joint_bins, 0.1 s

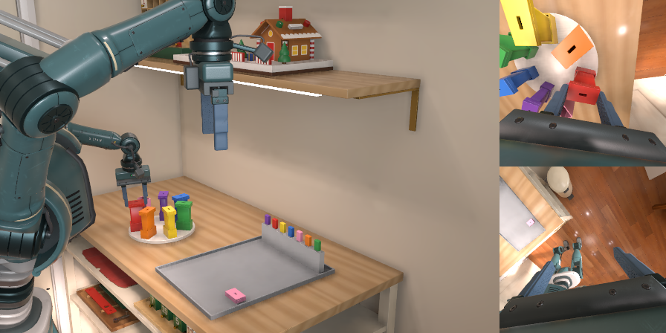R joints -16 145 43 78 -39 110 -153, 388 -283 540, 0 0 -100, 0 -100 0, 110. L joints 73 109 -90 103 -93 71 -94, 263 599 117, 4 8 -100, -100 -3 -4, 52. Torso joints 469. Base. Camera 245 -1128 737, 23 93 -28, 97 -24 -1

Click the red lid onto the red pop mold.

128 128 128 128 128 128 128 255 127 125 126 123 133 129 124 98 128 128 128 128
